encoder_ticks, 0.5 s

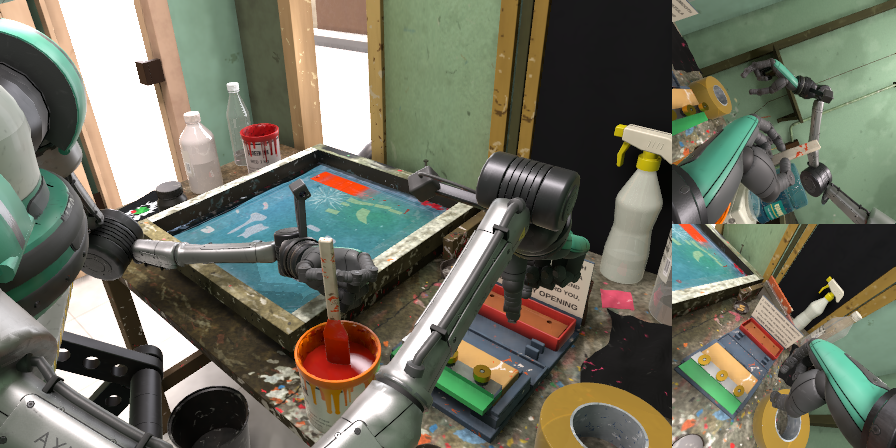R joints 59 38 -38 91 62 -75 -6, 599 -164 196, -1 1 -100, 78 62 0, 18, tips 15 23 124, 15 70 126, 6 43 74, -10 40 66, -22 39 59. L joints 13 14 -29 100 121 -49 8, 394 -84 227, -45 -81 37, -87 49 2, 4, tips 17 -33 107, 18 -60 109, 7 -45 62, -10 -43 56, -22 -42 51. Torso joints 223. Base. Camera 277 -567 597, 22 83 -51, 95 -30 -7
2715,2483,1617,3088,2752,1193,1985,18,15,23,124,15,70,126,6,43,74,-10,40,66,-22,39,59,2191,2213,1721,3186,3426,1485,2144,4,17,-33,107,18,-60,109,7,-45,62,-10,-43,56,-22,-42,51,223,0,0,2048

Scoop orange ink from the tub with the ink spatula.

2715,2483,1617,3088,2752,1193,1985,18,15,23,124,15,70,126,6,43,74,-10,40,66,-21,39,59,2192,2214,1721,3190,3425,1488,2149,0,19,-46,99,20,-49,102,7,-44,63,-10,-43,56,-22,-42,51,223,0,0,2048
